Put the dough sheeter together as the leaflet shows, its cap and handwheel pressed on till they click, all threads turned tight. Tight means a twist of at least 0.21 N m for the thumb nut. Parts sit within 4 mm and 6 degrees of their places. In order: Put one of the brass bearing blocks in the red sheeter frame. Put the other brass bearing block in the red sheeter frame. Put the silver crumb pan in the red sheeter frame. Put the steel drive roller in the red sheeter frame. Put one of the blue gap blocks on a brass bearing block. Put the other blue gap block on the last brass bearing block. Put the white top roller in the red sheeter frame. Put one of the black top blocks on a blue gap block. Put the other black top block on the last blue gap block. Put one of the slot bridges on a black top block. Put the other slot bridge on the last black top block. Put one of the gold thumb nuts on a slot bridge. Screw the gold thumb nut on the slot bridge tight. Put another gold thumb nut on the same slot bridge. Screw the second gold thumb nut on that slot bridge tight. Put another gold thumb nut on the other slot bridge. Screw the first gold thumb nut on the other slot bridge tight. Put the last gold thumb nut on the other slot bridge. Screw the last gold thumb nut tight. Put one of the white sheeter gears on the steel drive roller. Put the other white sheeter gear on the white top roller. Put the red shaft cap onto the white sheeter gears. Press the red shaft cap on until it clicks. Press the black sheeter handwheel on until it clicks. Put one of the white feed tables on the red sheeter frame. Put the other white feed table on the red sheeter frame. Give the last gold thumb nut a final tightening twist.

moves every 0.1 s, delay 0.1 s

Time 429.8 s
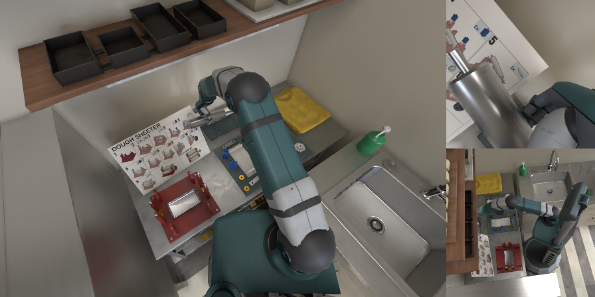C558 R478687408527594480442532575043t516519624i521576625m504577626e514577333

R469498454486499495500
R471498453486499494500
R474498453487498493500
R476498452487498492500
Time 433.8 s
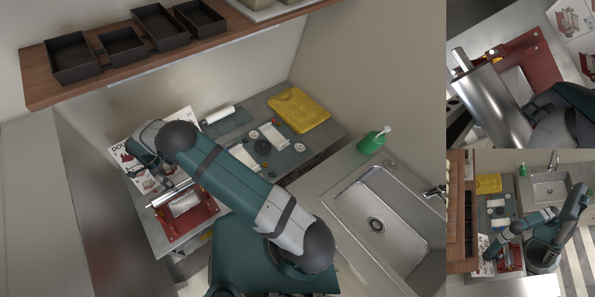C558 R449692320573542446468591528043t516520624i522577625m504578626e476588307

R488483504513488526500
R488485504514488526500
R489486504515489525500
R489487504516489525500
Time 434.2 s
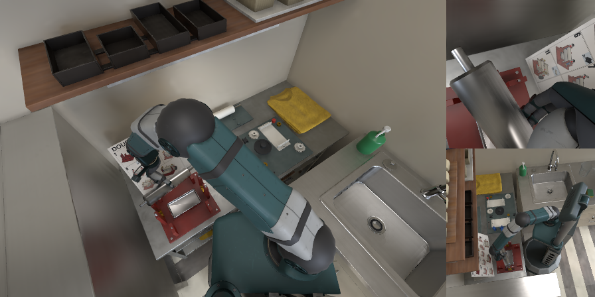C558 R443687323557577471431564534043t516520624i522577625m504578626e485565300

R489487503517488524500
R489487503518488524500
R489488503519489523500t501536488i499472492m501483495
R489490503519490523500
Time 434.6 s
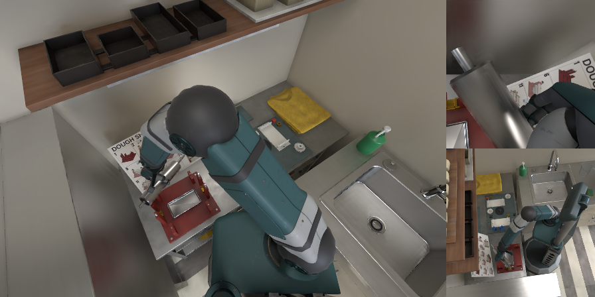C558 R437683326527596502409525532043t517520624i522577625m504578626e493553293

R489491503520490522500
R490491503520491520500
R494493502513495513500
R498495500
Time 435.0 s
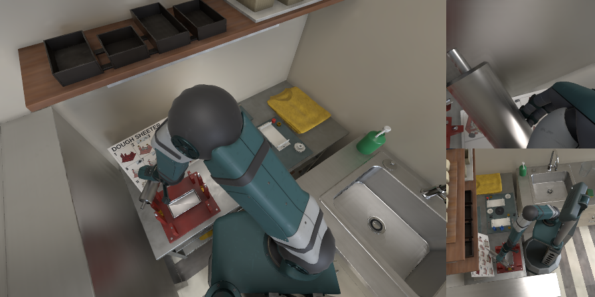C558 R432680328496595531403489520043t516519624i522576625m505577626e494551291

hold
hold
hold
B496500496
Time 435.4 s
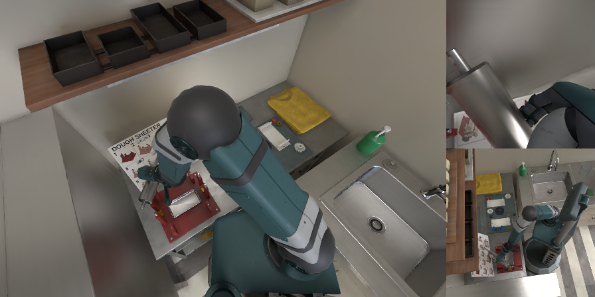C558 R431680328494595532403487520043t516518624i522576625m505577626e494552291

B489500490
B481500482
B474501474
R501496499 B466501467
